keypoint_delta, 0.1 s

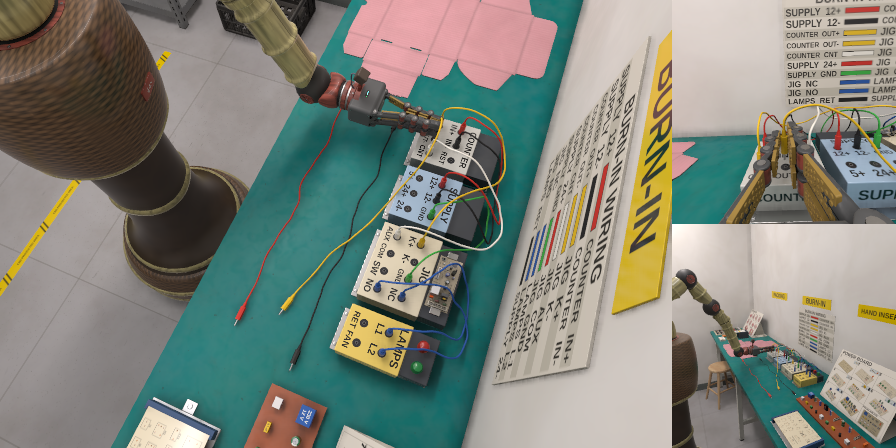R 171 791 564, 93 4 -38, -38 -1 -93, 10. Base. Camera 895, -4 92 39, 100 5 0

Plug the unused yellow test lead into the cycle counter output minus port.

R500511500496498490503498508 B500500500
